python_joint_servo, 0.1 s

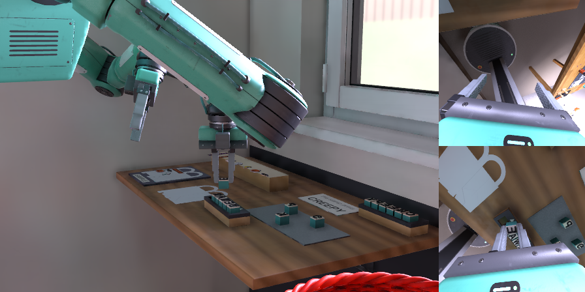R joints 46 30 -74 106 -128 92 16, 480 -88 79, 1 1 -100, 81 -58 1, 23. L joints 54 17 -80 123 80 -90 74, 274 -55 208, -39 -21 -89, -38 -85 37, 110. Torso joints 726. Camera -212 -1104 393, 55 82 -19, 83 -56 -1
right.servo_j([0.808, 0.516, -1.284, 1.852, -2.242, 1.609, 0.273])
right.gripper.move(0.023)
left.servo_j([0.943, 0.291, -1.395, 2.141, 1.403, -1.567, 1.294])
left.gripper.move(0.110)
torso.move(0.726)

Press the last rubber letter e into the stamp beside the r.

right.servo_j([0.843, 0.506, -1.350, 1.866, -2.225, 1.583, 0.044])
right.gripper.move(0.000)
